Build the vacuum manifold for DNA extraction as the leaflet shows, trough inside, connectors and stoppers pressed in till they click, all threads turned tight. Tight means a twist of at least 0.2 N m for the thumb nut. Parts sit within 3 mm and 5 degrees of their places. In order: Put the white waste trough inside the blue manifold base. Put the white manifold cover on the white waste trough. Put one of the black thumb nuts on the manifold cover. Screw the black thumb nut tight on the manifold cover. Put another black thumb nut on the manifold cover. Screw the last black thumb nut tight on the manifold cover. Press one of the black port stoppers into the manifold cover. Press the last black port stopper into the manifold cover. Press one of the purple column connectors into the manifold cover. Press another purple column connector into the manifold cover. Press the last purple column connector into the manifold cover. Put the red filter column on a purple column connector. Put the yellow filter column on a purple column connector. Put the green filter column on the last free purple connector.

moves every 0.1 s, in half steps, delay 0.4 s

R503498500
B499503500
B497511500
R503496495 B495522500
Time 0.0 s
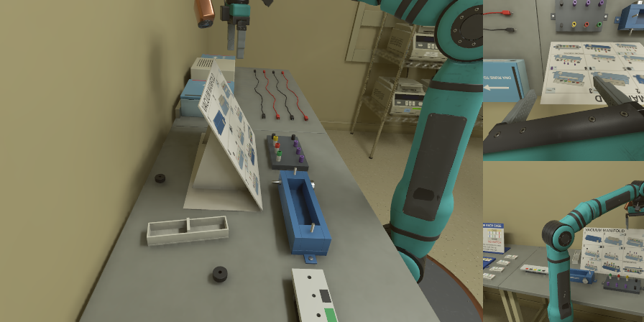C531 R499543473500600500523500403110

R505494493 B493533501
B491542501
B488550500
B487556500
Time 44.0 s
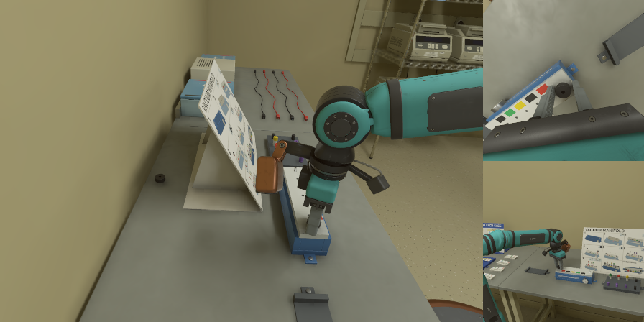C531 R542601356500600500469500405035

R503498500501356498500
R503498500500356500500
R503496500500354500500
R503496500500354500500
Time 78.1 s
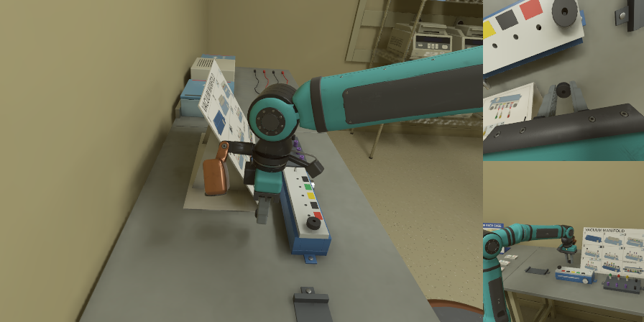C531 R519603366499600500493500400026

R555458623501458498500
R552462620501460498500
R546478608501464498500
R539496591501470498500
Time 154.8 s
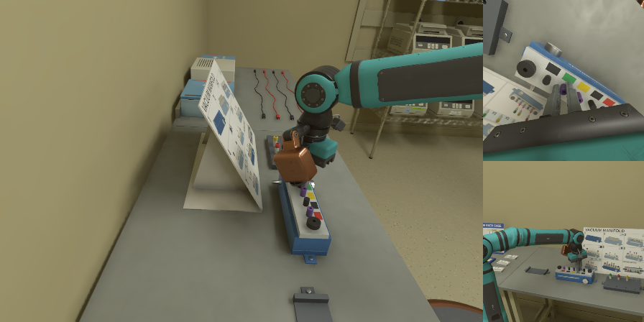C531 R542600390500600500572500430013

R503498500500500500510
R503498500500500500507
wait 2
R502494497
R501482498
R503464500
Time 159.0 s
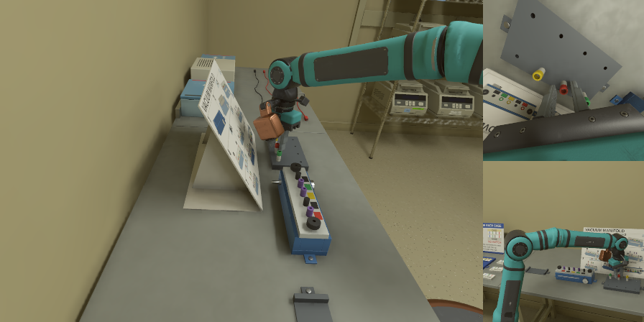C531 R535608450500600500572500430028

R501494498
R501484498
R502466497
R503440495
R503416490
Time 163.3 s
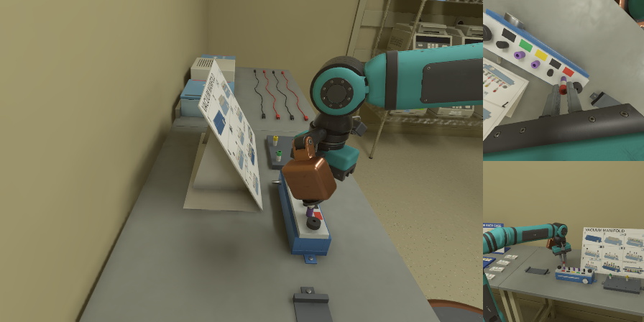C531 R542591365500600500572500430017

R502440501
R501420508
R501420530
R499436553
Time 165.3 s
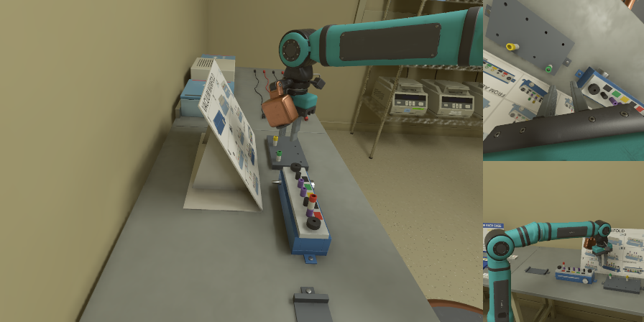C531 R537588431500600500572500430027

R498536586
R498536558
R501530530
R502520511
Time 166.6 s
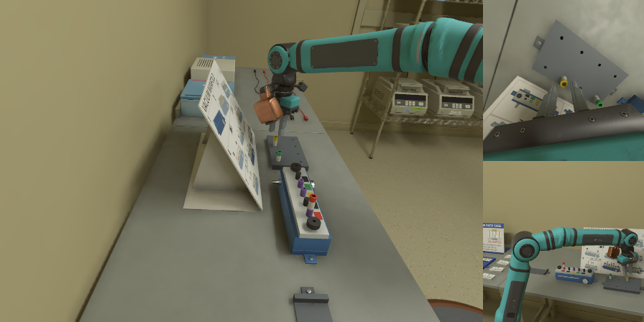C531 R536601463500600500572500430027

R503528500
R503520500
hold
hold
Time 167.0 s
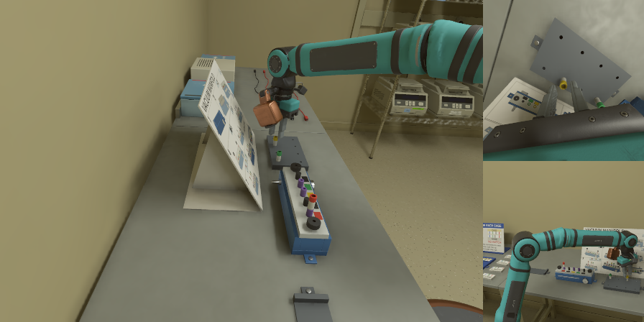C531 R535605463500600500572500430027

hold
R501498498499500502473
hold
hold
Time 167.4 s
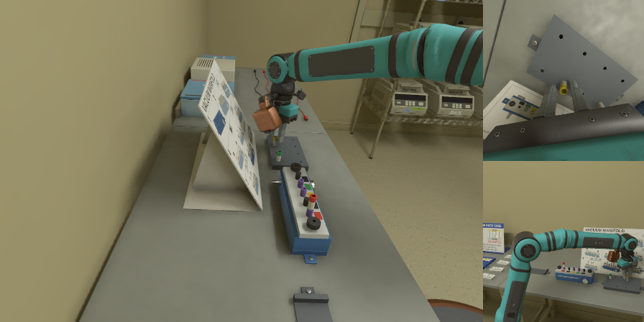C531 R536608463500600500572500430027

hold
R503488500
R503476500
R503454495
R505430486
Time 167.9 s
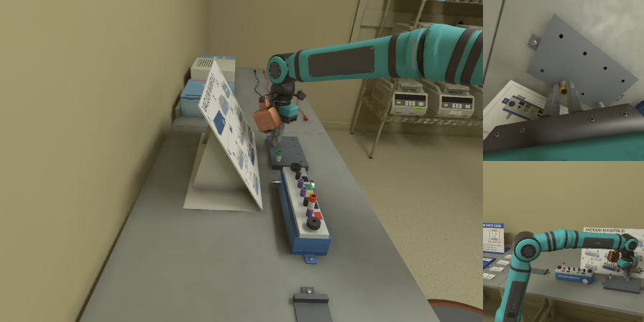C531 R536608463500600500572500430014

R504418466
R506422440
R507440410
R510456382
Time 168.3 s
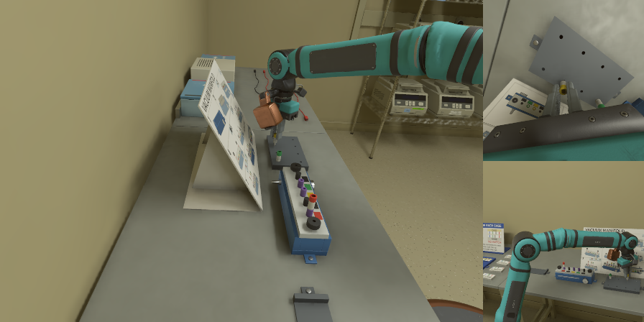C531 R536604463500600500572500430014

R511470366
R512476359
R511480356
R512480354
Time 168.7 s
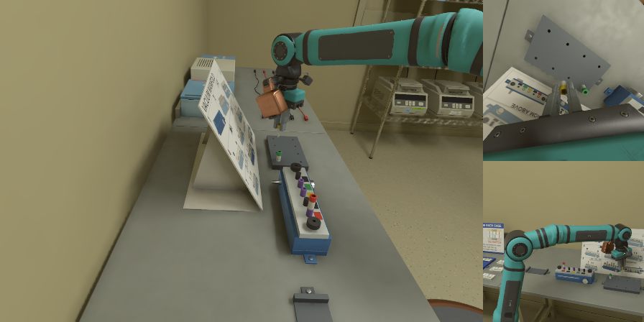C531 R536593453500600500572500430014

R512480354
R512480354
R512480354
R512480354
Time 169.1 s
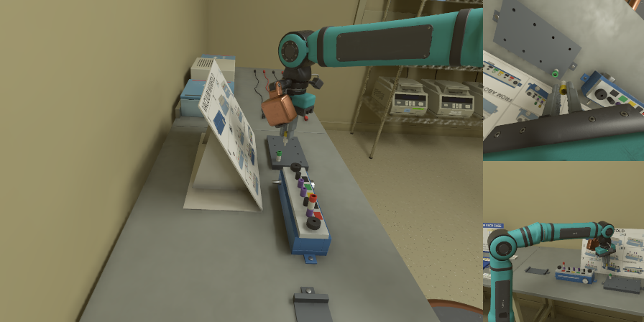C531 R538589430500600500572501430014

R511482360
R511486370
R509496391
R508510420
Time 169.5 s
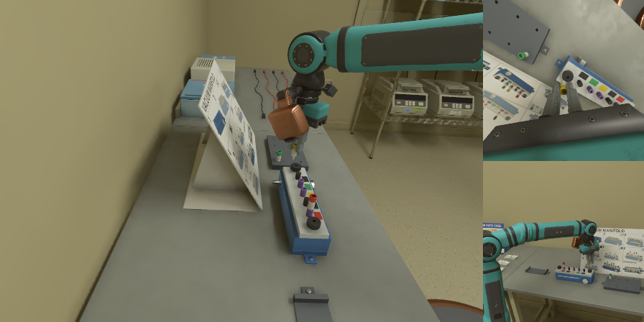C531 R540586406500600501572501430014

R504516449
R504518473
R504512488
R503506495500500500500
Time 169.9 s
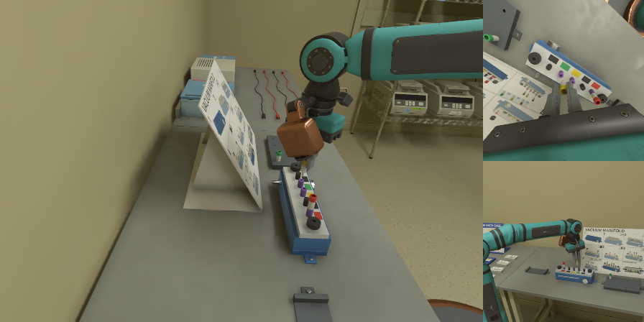C531 R542585386500600500572501430014

hold
hold
hold
R501500498
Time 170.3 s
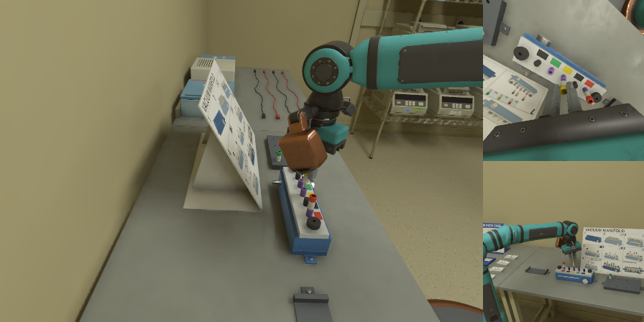C531 R542588382500600500572500430014

R501502498
R501508498
R503514500
R503512500
hold
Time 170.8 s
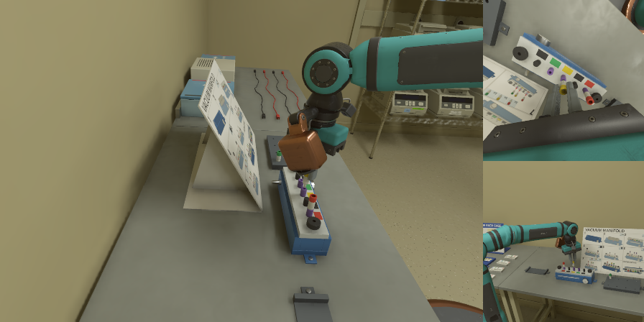C531 R542588381500600500572500430014

hold
hold
R501504498
R501510498500500500510
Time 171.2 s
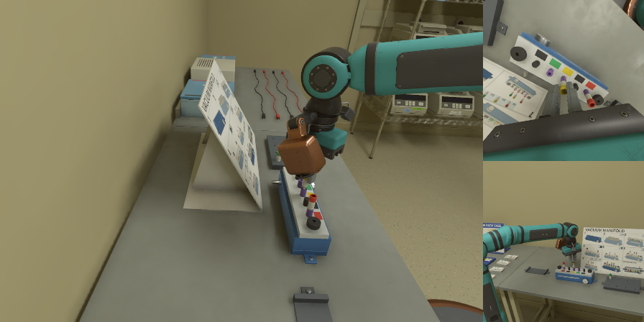C531 R542590382500600500572500430014

R501510498500500500506
hold
hold
R503496500
R503484500
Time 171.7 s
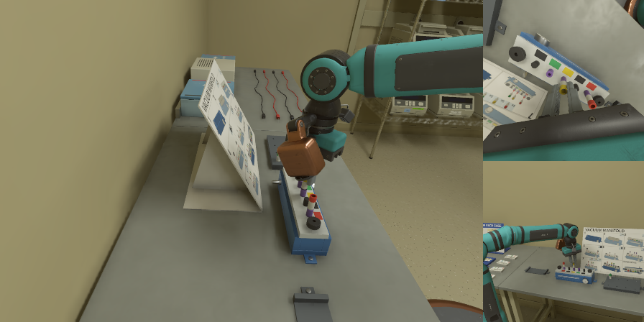C531 R542592382500600500572500430024

R503468500
R503442500
R502422504
R499422522
R498440545
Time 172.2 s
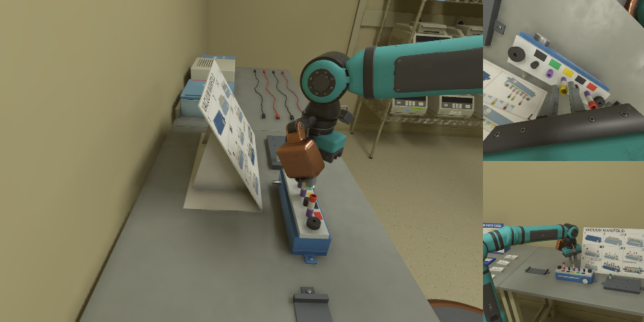C531 R542592382500600500572500430020

R494474574
R492504597500500500507
R491528614
R491540621
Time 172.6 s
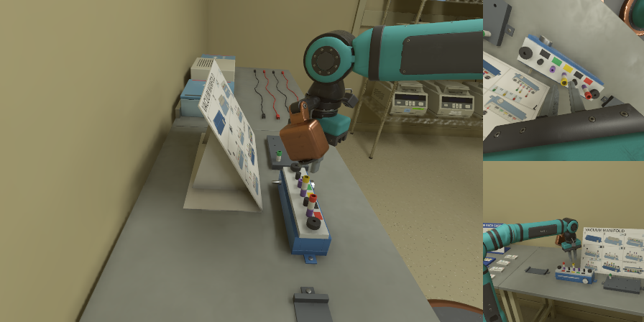C531 R542581383500600500572500430020

R490544625
R490544625
R490544625503500500500
R488544624
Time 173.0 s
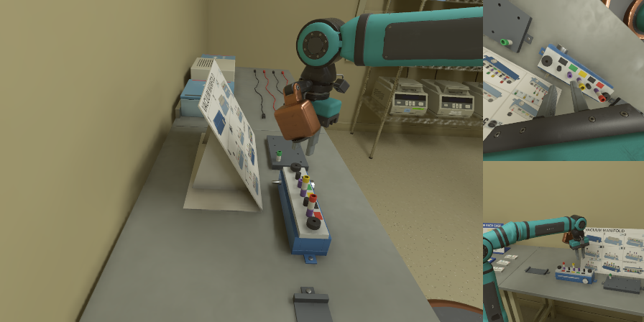C531 R540580397500600499572500430027

R490546615
R492548602
R496546575
R499542550
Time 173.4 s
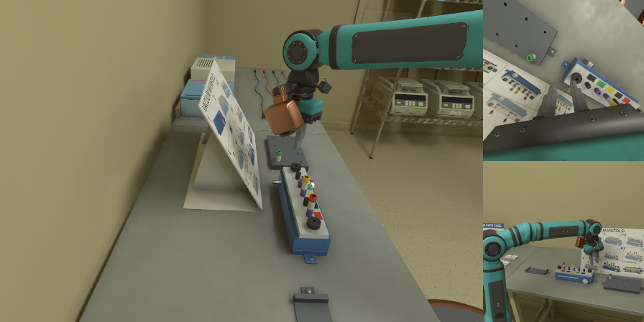C531 R537589420500600499572500430027

R500532524
R500522510
R500512503
hold
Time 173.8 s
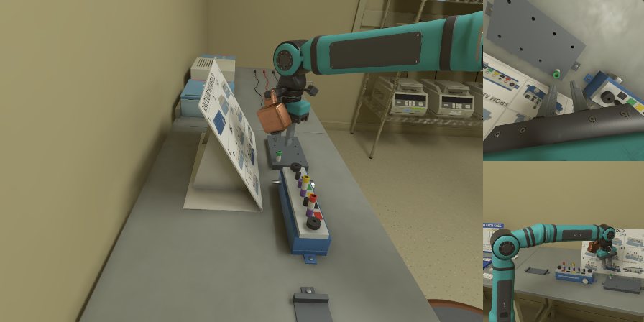C531 R536596435500600500572500430027

hold
hold
R504506498
R504516498
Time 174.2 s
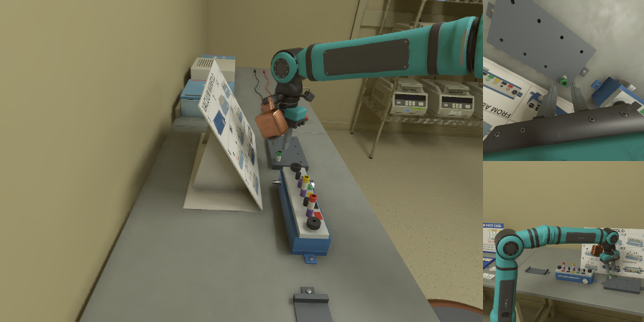C531 R535601438500600500572500430027

R504528498
R503532500
R503528500
R504522498
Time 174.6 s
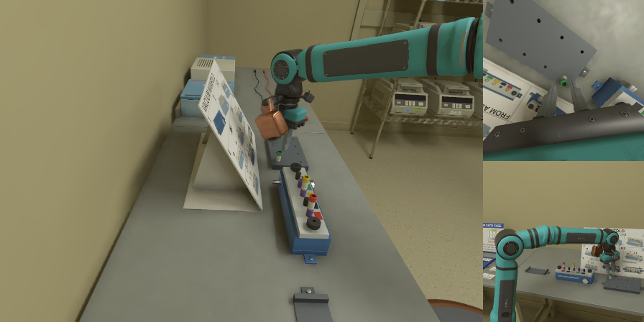C531 R535602438500600500572500430027

hold
hold
hold
R501498498500500500473
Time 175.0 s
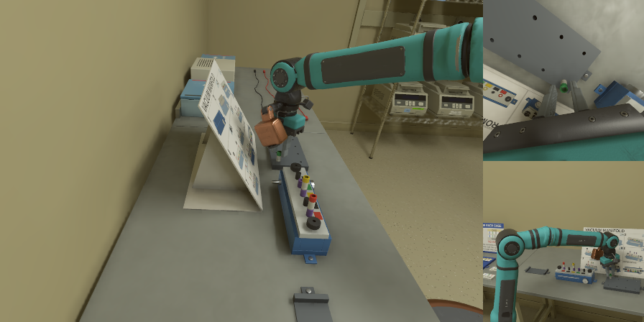C531 R536607438500600500572500430027

hold
hold
hold
R503494500
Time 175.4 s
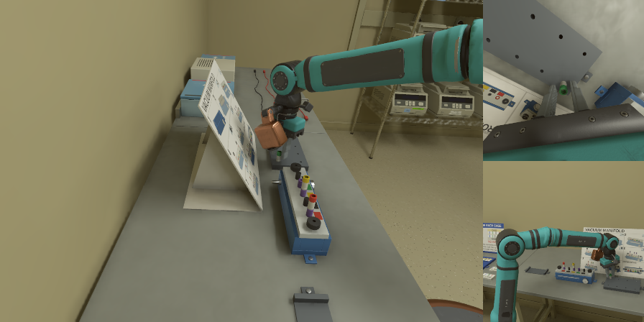C531 R536608438500600500572500430026

R503482500
R501464498
R503438490
R505418476
R510416448
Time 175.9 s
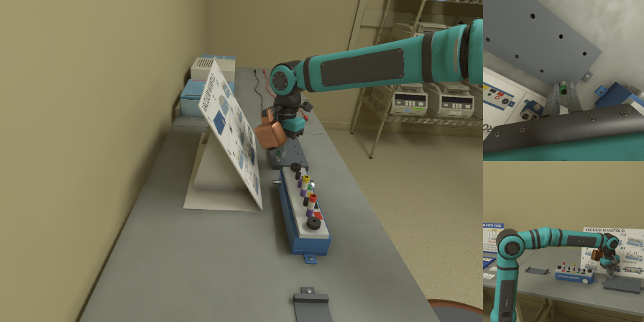C531 R536608438500600500572500430014

R512424420
R514442390
R516454369
R519462359
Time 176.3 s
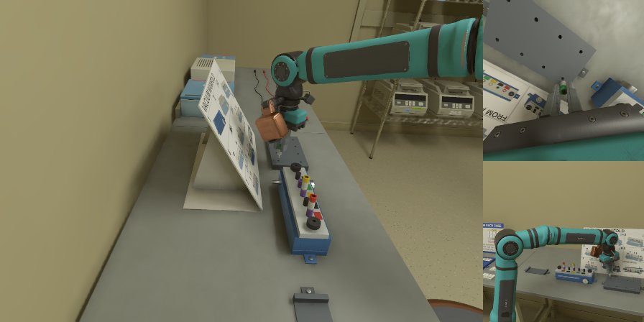C531 R536600437500600500572500430014

R520466357
R519472362
R518480373
R514494400
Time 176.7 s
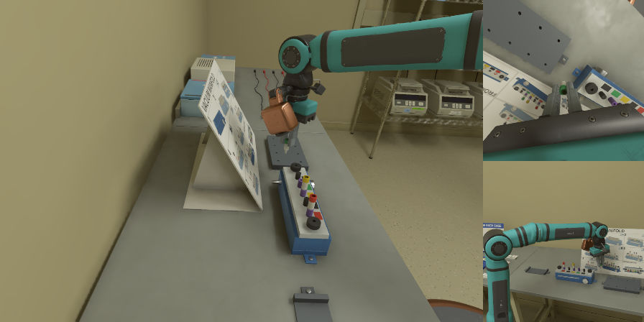C531 R538589418500600501572500430014

R511508429
R506516460
R504516481
R503510492
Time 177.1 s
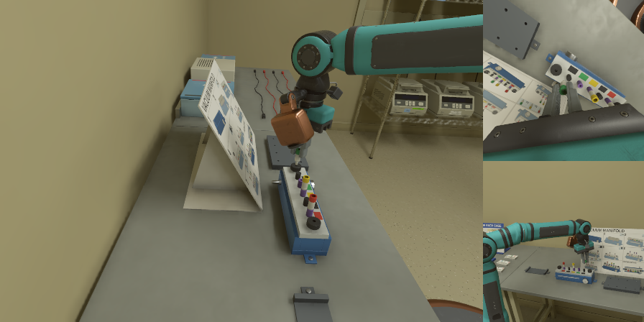C531 R541585399500600501572501430014

hold
hold
hold
R503498500
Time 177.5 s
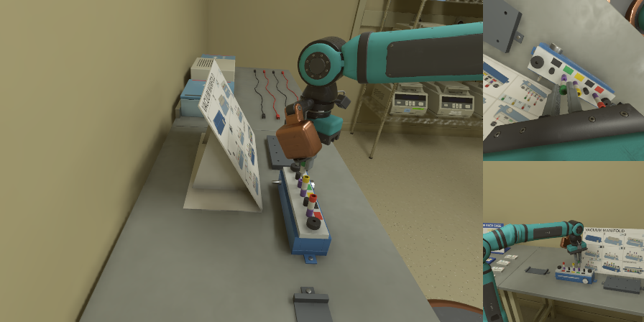C531 R542588390500600500572500430014

R503502500
R503508500
R503514500
hold
R503506500
hold
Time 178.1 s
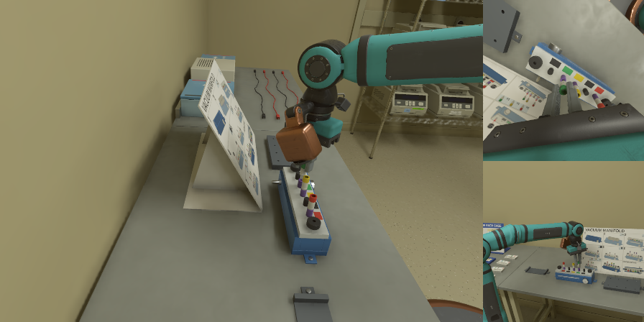C531 R542589390500600500572500430014

hold
hold
R501504498
R501510498500500500510
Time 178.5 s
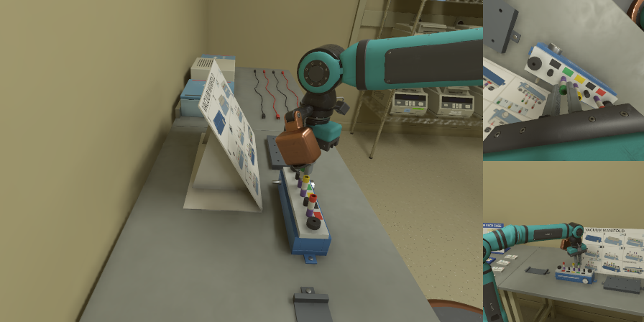C531 R542590390500600500572500430014

R501510498500500500506
hold
hold
R503496500
R503484500
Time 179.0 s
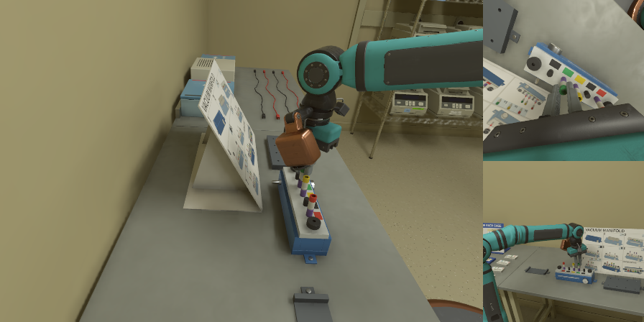C531 R542591390500600500572500430022

R503466500
R504436498
R510414497
R524402497
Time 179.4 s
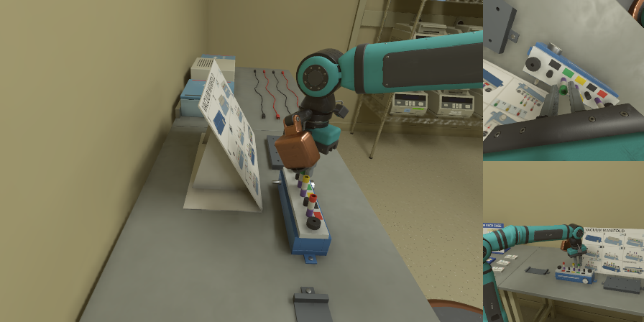C531 R542592390500600500572500430020

R537406497502500501540
R541424497500500500540
R538446498500500500540
R527470500500502500540
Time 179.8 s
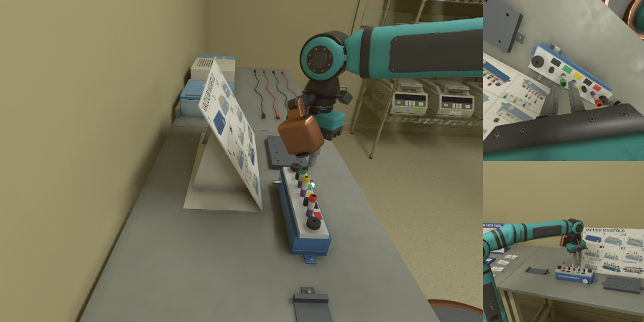C531 R543580390500600500572500430020

R516486499500502500540
R506494499500500500524
hold
hold
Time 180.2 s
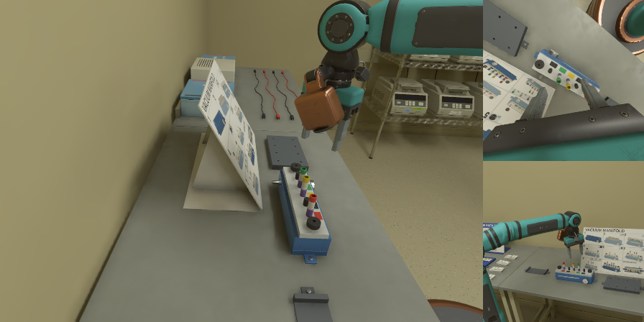C531 R548571390500600500572500430076

hold
hold
hold
hold
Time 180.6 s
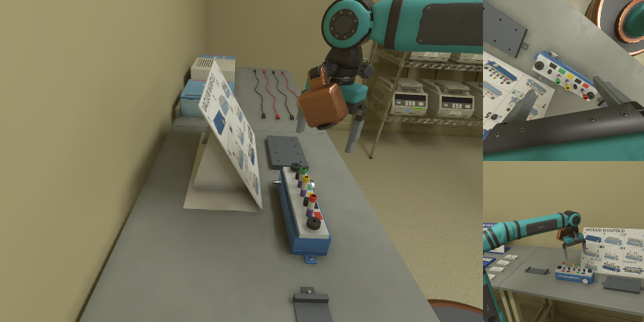C531 R549570390500600500572500430110

hold
hold
hold
hold
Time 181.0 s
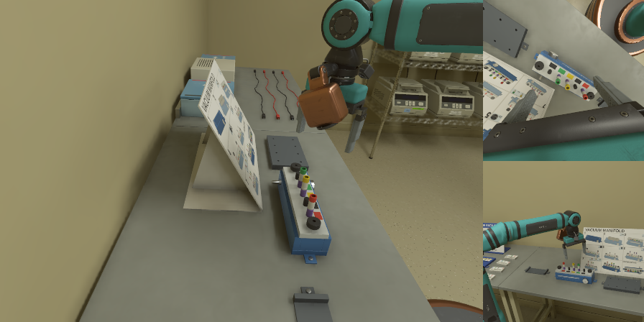C531 R549570390500600500572500430110

hold
hold
hold
hold
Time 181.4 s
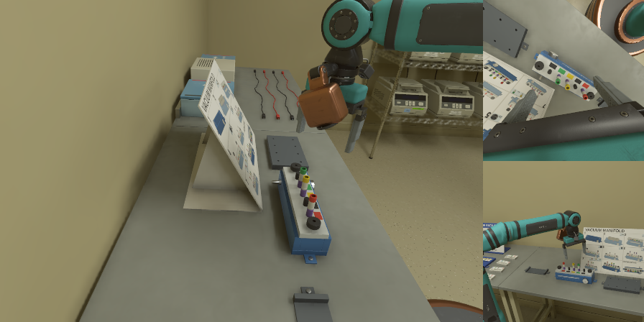C531 R549570390500600500572500430110

done
